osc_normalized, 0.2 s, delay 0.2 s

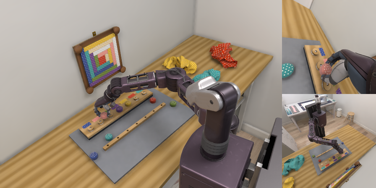R 641 -155 87, 0 0 -100, 93 37 0, 30, tips 13 17 104, 20 60 105, 5 60 105, -8 35 48, -18 34 44. Base. Camera -37 399 881, 47 -62 -63, -83 -55 -9

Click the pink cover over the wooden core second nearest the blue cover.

[0.004, 0.003, -0.002, 0.000, 0.000, 0.000, 0.62, 0.000, 0.000, 0.000, 0.000, 0.000, 0.000, 0.000, 0.000, 0.000, 0.000, 0.000, 0.000, 0.000, 0.000, 0.000, 0.000, 0.000, 0.000]
